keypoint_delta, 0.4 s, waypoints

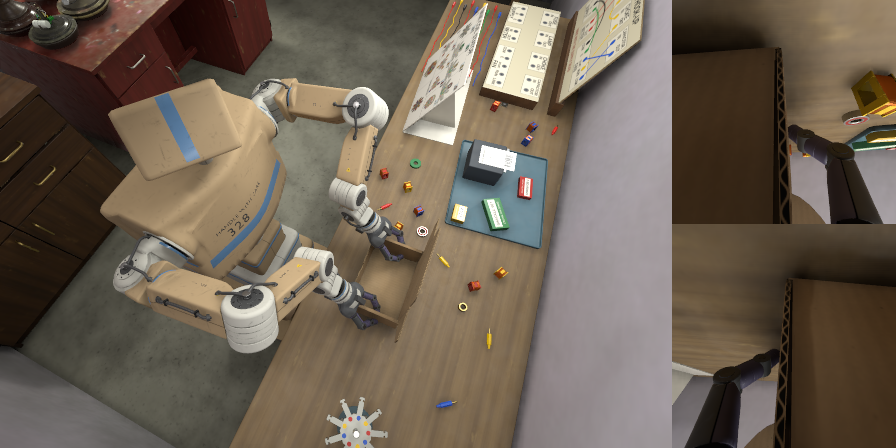R 84 952 170, 60 76 -26, 38 2 93, 4, tips 0 -11 145, 0 9 145. L 173 948 361, 62 73 -29, 43 -1 90, 5, tips 0 11 146, 0 -10 145. Base. Camera 1785, -2 90 44, 100 3 0

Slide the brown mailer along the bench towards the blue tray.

R501507499500502504497501496t500514493i500480490 L501509498498499496502499505t500493497i500507497 B500500500
